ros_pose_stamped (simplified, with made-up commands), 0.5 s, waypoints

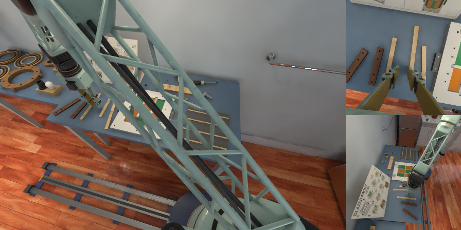R 462 811 921, 0 0 -100, 5 -100 0, 32. Base. Camera 49 227 1581, 55 14 -82, 24 -97 0
pose: {position: {x: 0.4618, y: 0.8106, z: 0.9206}, orientation: {x: -1.000, y: -0.026, z: -0.001, w: 0.001}}
gripper: {position: 0.0317}
base: {forward: 0.0000, left: 0.0000, turn_left: 0.000}

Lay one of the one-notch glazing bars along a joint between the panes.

pose: {position: {x: 0.5264, y: 0.7801, z: 0.9194}, orientation: {x: -0.999, y: -0.038, z: 0.000, w: 0.000}}
gripper: {position: 0.0248}
base: {forward: 0.0000, left: -0.0002, turn_left: 0.000}
